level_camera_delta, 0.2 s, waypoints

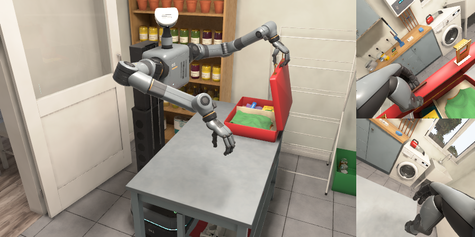R 185 711 1155, 0 100 0, 76 0 -65, 57, tips 17 10 124, 27 83 125, 6 83 125, -16 83 121. L 607 526 1815, -8 100 4, -90 -9 43, 27, tips 17 -26 124, 25 -68 124, 6 -70 124, -15 -68 121. Base. Camera 1748, -1 44 90, 100 2 0

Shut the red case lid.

R503501500500500500500t500500500i500500500m500500500r500500500 L496514502500500502507t500500500i501491502m500497501r500500500 B500500500
